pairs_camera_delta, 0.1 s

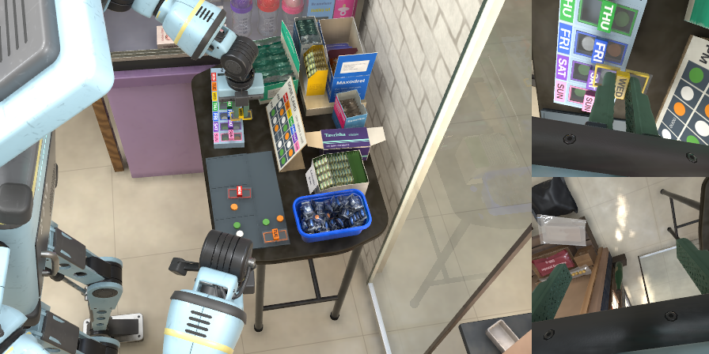R -67 232 1167, -2 52 85, -6 -85 52, 110. L -65 -169 1631, -2 52 85, 99 -9 8, 12. Base. Camera 2066, 2 -52 -85

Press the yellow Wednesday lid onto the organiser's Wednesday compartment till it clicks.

R: position x=+0 y=+0 z=+0 | L: position x=-19 y=-40 z=+25 rotation rx=+0.0 ry=+0.6 rz=+0.9 grip=-4 | base forward=+0 left=+0 turn_left=+0.0
